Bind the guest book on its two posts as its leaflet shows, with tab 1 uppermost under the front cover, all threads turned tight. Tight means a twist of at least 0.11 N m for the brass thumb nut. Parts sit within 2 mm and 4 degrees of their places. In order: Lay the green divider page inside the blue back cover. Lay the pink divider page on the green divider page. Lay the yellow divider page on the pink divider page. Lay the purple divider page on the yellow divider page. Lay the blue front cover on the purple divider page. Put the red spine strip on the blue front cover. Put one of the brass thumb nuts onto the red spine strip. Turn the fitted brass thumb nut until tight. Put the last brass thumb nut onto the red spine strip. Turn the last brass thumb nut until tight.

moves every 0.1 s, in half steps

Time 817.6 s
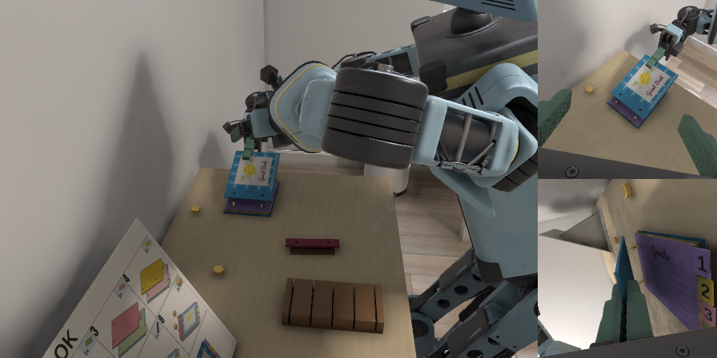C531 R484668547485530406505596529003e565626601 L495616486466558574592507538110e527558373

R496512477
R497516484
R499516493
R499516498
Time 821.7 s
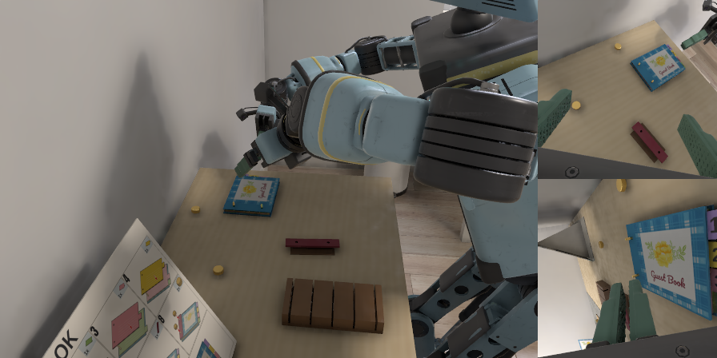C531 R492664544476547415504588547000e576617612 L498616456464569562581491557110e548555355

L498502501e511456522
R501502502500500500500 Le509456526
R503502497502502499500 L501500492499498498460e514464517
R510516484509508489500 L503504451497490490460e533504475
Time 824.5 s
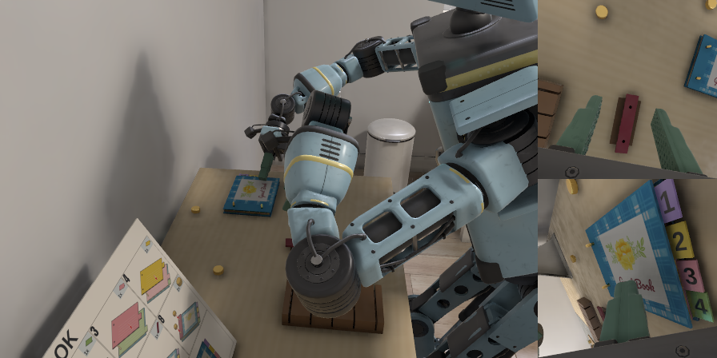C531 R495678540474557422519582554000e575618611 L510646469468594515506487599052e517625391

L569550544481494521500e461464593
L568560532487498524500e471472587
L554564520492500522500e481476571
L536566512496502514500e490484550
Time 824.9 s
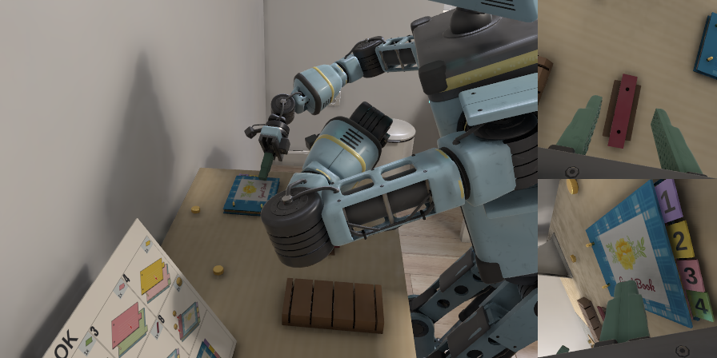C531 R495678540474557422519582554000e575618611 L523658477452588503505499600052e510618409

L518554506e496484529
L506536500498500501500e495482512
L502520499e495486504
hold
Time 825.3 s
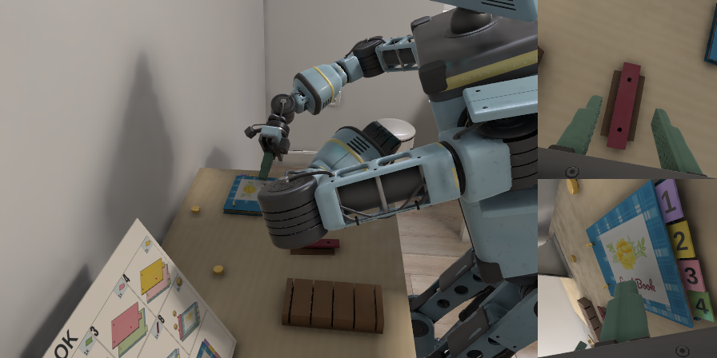C531 R495678539473557422519582554000e575618611 L525666478449586502505500600052e509615414

hold
hold
L500506500e499496498
L497514500e497490500
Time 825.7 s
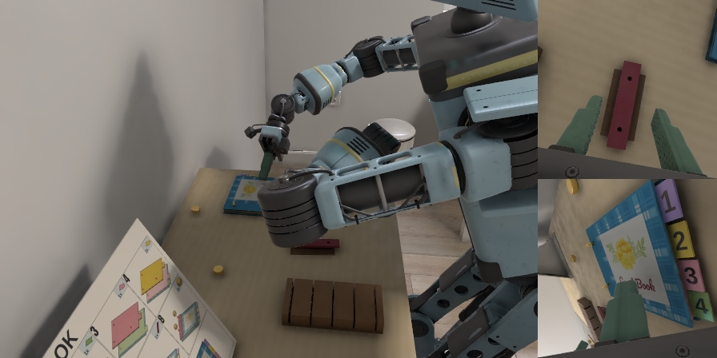C531 R495678539473557422519582554000e575618611 L525667478450586503505500600052e508614414

L493526501e495486504
L491538502500500497500e495484507
L491542502e495486507
L490540501e500496503
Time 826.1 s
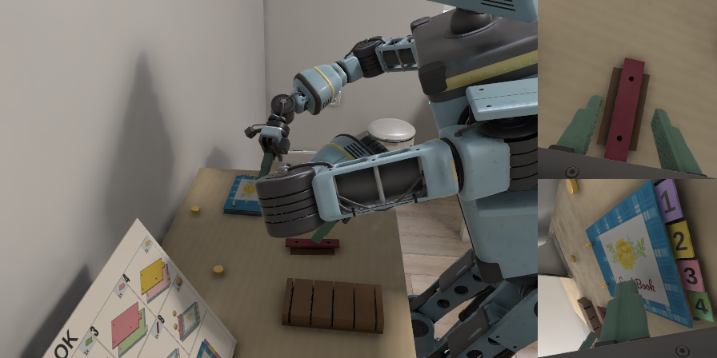C531 R495678539473557422519582554000e575618611 L523675478451587503505500600052e507611415

L488534502e502508499
L488528502e503510495
L490520501e502508496
L493510501
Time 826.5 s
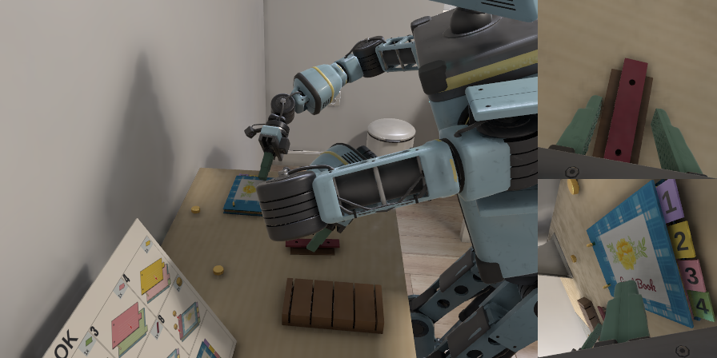C531 R495678539473557422519582554000e575618611 L521680478451587503505500600052e508613414

L497506500
hold
hold
hold
L500500500500500500460
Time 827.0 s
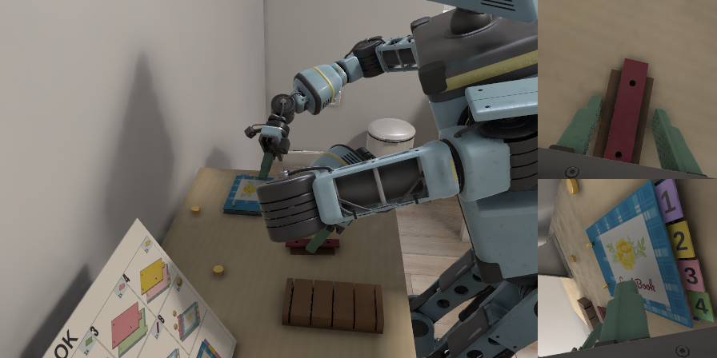C531 R495678539473557422519582554000e575618611 L521681478451587503505500600052e508613414

L500500500500500500460
L500500500500500500460
L500500500500500500468
hold
hold
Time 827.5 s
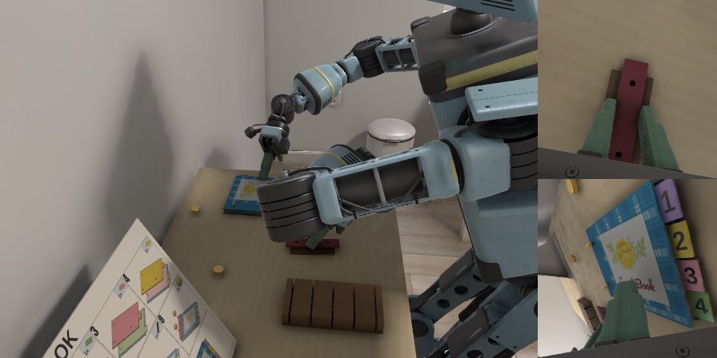C531 R495678539473557422519582554000e576618611 L521681478451587503505500600025e508613414

L500492500
L500478500
L497460503
L489444509
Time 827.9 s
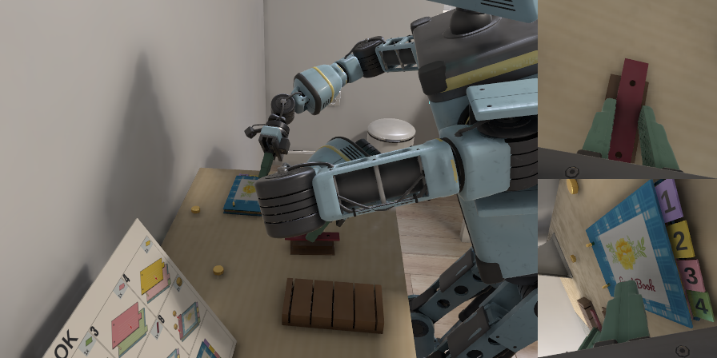C531 R495678539473557422519582554000e575618611 L520675479451587503505500600025e507611414

L474446525500502500500e492460506
L449464548500504500500e493462516
L431482563500506500500e496472527
L421490571500508500500
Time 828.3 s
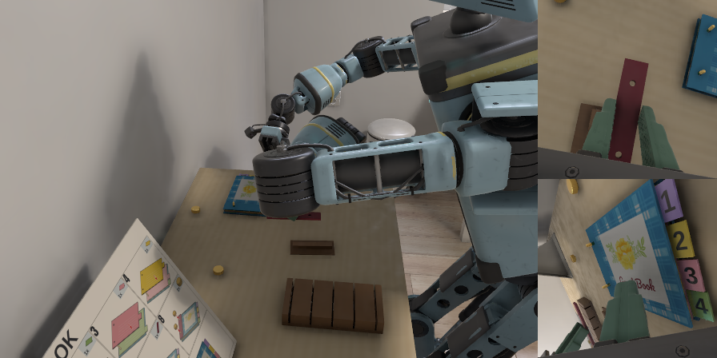C531 R495678539473557422519582554000e575618611 L508668489451587504509500600025e506603417

L420492575501508502500
L420494575501508502500
L426498570500508500500
L435506560500506500500
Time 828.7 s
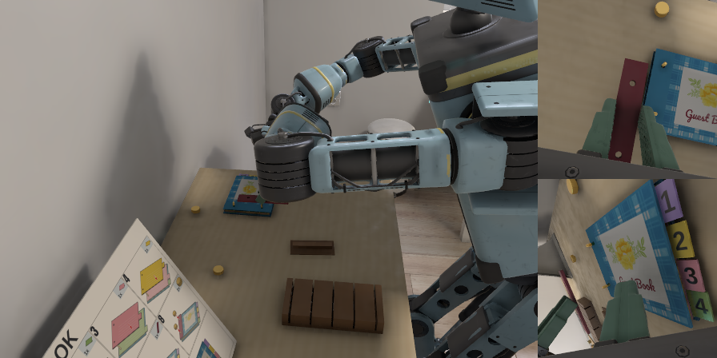C531 R495678539473557422519582554000e575618611 L493667503452587506513500599025e506602426

L454520541501504502500e504506530
L480532520
L497528505
L500514500
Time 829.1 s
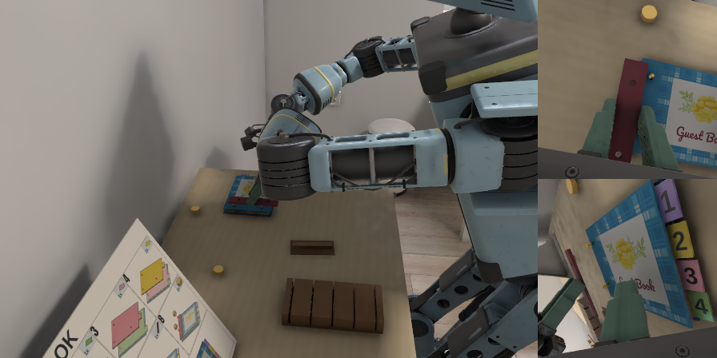C531 R495678539473557422519582554000e575618611 L487672508451587508515500599025e507604430

hold
hold
R500508500 L500502503
R500514500 L496504508
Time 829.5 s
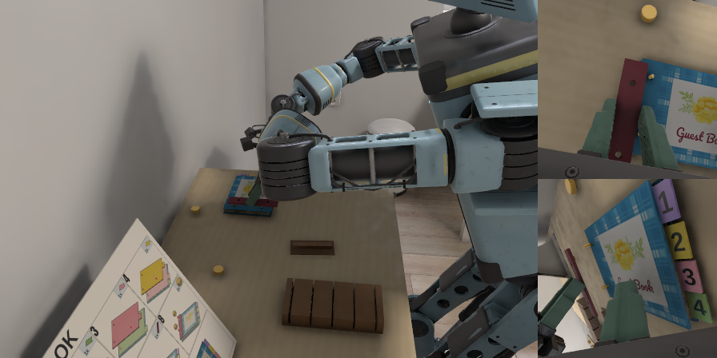C531 R495679539474557422519582554000e575618611 L487673509451587508515500599025e507605430

R500516500 L492506515500502500500
R498516501501498502500 L488508523
R498514501 L486510527
R501510502500500500500 L487510524
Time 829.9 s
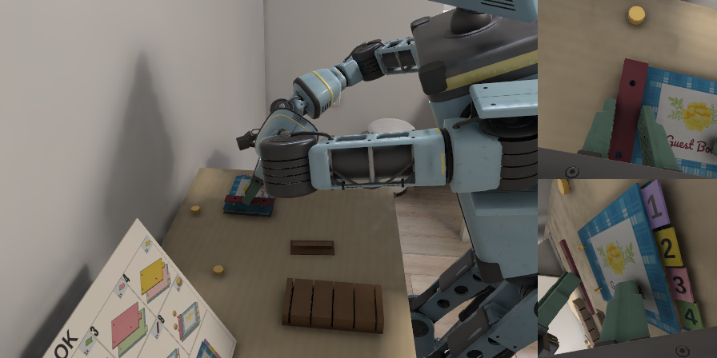C531 R495681539474557422518582554000e575620610 L484674514451587508516500599025e508606435

R501508502 L490512516
R501508502 L495514509
L498516504
R501508502 L500518500
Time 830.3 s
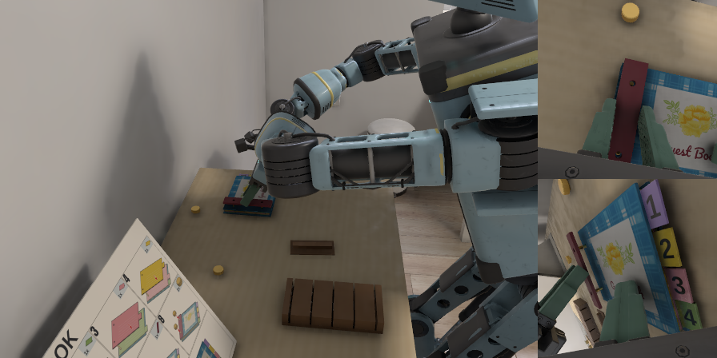C531 R495682539474557422518582554000e575620610 L483678515451587508516500599025e509608437

L499518498
L500514500
L500510500
L500508500
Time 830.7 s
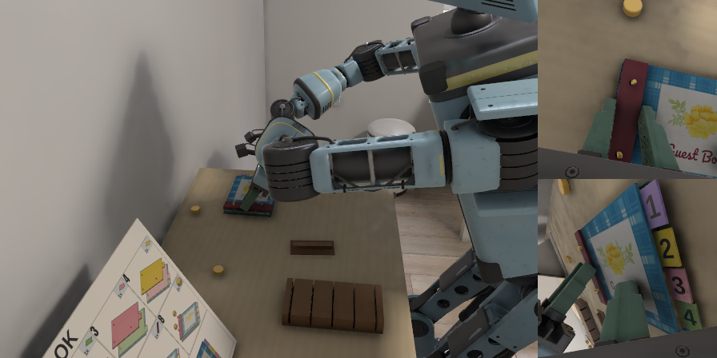C531 R495682539474557422518582554000e575620610 L483680515451587508516500599025e510610437

L498504501
hold
hold
L500502500502500499511
hold
